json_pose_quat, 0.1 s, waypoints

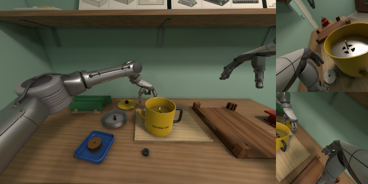R 409 -537 291, 0 0 -100, 100 0 0, 104, tips 9 -10 133, 25 112 135, 7 113 135, -11 113 131. L 634 -207 113, -1 0 -100, 1 100 0, 69, tips 12 -8 134, 26 -93 135, 7 -93 135, -11 -44 71. Base. Head -14 24. Camera 144 -26 410, 89 -22 -41, -24 -97 0
{"right": {"position": [0.409, -0.537, 0.291], "rotation": [0.001, -0.707, -0.707, 0.000], "gripper": 0.104, "thumb": [0.009, -0.010, 0.133], "index": [0.025, 0.112, 0.135], "middle": [0.007, 0.113, 0.135], "ring": [-0.011, 0.113, 0.131]}, "left": {"position": [0.634, -0.207, 0.113], "rotation": [0.004, -0.007, -1.000, -0.002], "gripper": 0.069, "thumb": [0.012, -0.008, 0.134], "index": [0.026, -0.093, 0.135], "middle": [0.007, -0.093, 0.135], "ring": [-0.011, -0.044, 0.071]}, "base": [0.000, 0.000, 0.000], "head": [-0.243, 0.419]}

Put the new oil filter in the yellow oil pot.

{"left": {"position": [0.636, -0.209, 0.082], "rotation": [-0.001, -0.003, -1.000, 0.000], "gripper": 0.070, "thumb": [0.012, -0.009, 0.134]}, "base": [-0.001, 0.000, 0.000], "head": [-0.246, 0.421]}
